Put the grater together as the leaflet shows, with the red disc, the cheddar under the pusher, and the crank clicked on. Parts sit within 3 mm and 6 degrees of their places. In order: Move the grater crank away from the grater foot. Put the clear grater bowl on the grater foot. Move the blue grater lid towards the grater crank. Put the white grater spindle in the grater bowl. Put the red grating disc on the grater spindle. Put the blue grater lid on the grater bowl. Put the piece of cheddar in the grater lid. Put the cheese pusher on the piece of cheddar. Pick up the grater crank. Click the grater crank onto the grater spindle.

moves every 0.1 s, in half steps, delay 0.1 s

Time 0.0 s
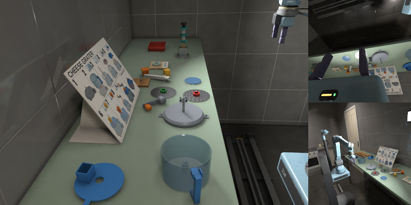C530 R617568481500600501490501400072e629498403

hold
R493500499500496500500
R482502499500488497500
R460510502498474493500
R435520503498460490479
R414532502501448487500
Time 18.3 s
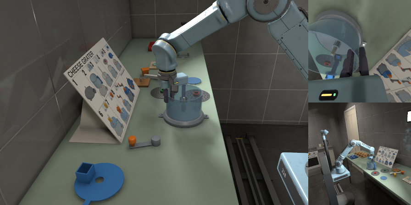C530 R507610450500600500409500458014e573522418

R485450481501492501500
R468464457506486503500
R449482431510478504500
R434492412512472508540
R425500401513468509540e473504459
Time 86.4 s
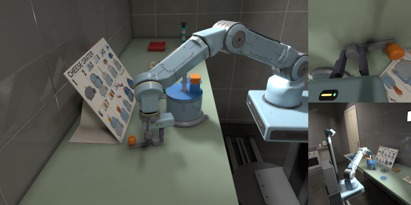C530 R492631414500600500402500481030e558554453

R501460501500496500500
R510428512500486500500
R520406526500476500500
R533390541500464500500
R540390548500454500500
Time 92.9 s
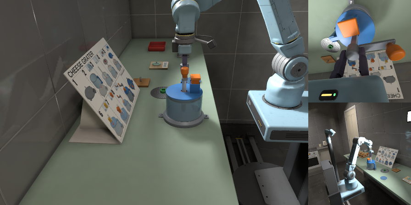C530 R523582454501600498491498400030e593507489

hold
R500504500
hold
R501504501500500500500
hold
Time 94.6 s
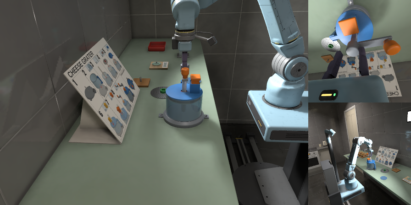C530 R524577453501600498491498400044e595506489

R527422497
R530424497
R524442498
R515460498
R506482500
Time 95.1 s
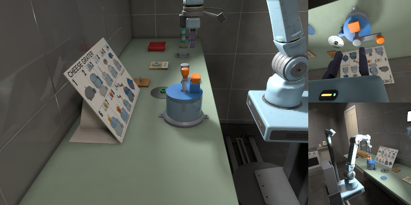C530 R530558453501600498491498400044e603503489

hold
R500500500
hold
hold
hold
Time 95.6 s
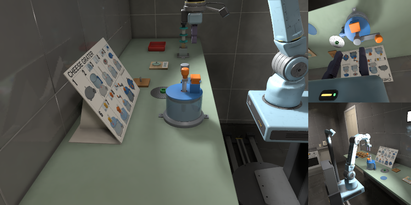C530 R531557453501600498491498400044e604503489

hold
hold
hold
hold
hold
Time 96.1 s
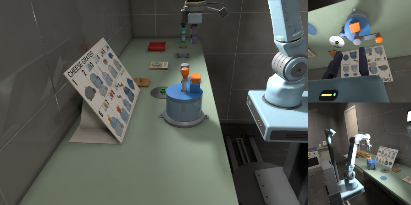C530 R531557453501600498491498400044e604503489

done
